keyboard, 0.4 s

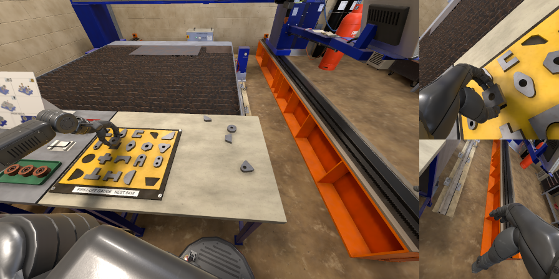R 488 329 88, 0 100 0, 34 0 94, 96, tips 15 -12 123, 21 106 124, 4 106 125, -13 107 122, -28 104 102. L -459 474 449, 1 100 0, -9 0 -100, 39, tips 15 -19 124, 23 -73 125, 6 -73 125, -10 -42 56, -22 -42 51. Base. Head 20 45. Camera 1392, -1 73 69, 100 1 0

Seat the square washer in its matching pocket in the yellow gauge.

L> a11 f16 w2 q1 x14
